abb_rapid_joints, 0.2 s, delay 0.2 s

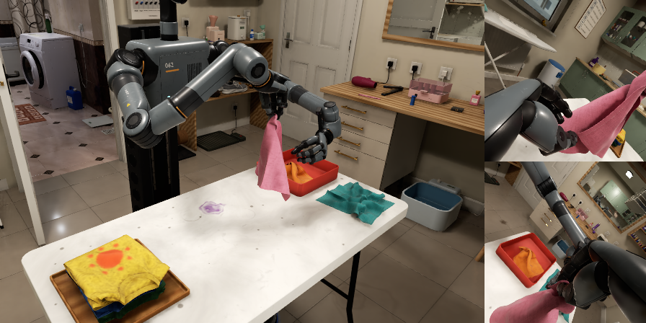R joints 54 32 -26 106 88 -86 -30, 530 26 372, 8 17 -98, -13 98 16, 0, tips 18 44 121, 24 56 124, 6 54 123, -14 43 57. L joints 37 55 -38 81 140 -57 -4, 579 119 227, -44 -84 -30, -88 47 0, 22, tips 17 -27 124, 25 -66 124, 6 -66 124, -13 -40 67. Torso joints 668. Base. Camera 1191 -862 735, -60 68 -43, 74 67 4
T_ROB_R: MoveAbsJ [54.4,31.5,-25.5,105.9,87.8,-86.4,-30.4], vmax, fine, tool0;
T_ROB_R: g_MoveTo 0.0;
T_ROB_R: Set_thumb [18.1,43.8,121.1];
T_ROB_R: Set_index [24.4,56.5,124.2];
T_ROB_R: Set_middle [5.6,54.3,123.0];
T_ROB_R: Set_ring [-13.6,43.0,56.7];
T_ROB_L: MoveAbsJ [37.3,54.7,-37.8,81.1,139.5,-56.9,-3.9], vmax, fine, tool0;
T_ROB_L: g_MoveTo 22.2;
T_ROB_L: Set_thumb [16.8,-27.4,123.6];
T_ROB_L: Set_index [25.2,-65.9,124.3];
T_ROB_L: Set_middle [5.6,-66.1,124.4];
T_ROB_L: Set_ring [-13.1,-40.2,66.7];
Set_torso [668.3];
Set_base [0.0,0.0,0.0];

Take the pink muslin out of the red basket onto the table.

T_ROB_R: Set_thumb [19.1,55.5,115.8];
T_ROB_R: Set_index [23.4,47.3,120.9];
T_ROB_R: Set_middle [5.6,49.0,120.0];
T_ROB_R: Set_ring [-13.5,42.8,56.5];
T_ROB_L: MoveAbsJ [36.0,56.8,-37.6,85.3,139.6,-53.5,-2.3], vmax, fine, tool0;
T_ROB_L: Set_thumb [17.0,-27.8,123.9];
T_ROB_L: Set_index [25.3,-66.2,124.5];
T_ROB_L: Set_middle [5.6,-66.4,124.6];
T_ROB_L: Set_ring [-13.1,-40.2,66.8];
